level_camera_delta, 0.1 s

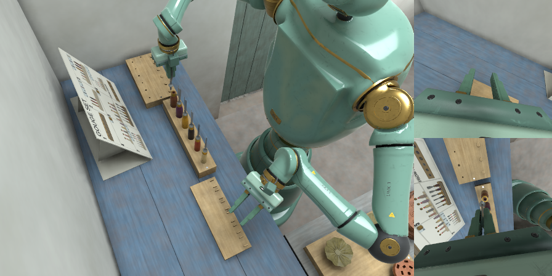R -79 822 772, 0 100 -1, 90 0 44, 6. L 142 849 272, -61 60 -52, -65 -1 76, 36. Base. Camera 1814, 5 85 52, 100 -6 0

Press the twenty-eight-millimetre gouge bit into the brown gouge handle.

R503502501501500499494 L500500500 B500500500
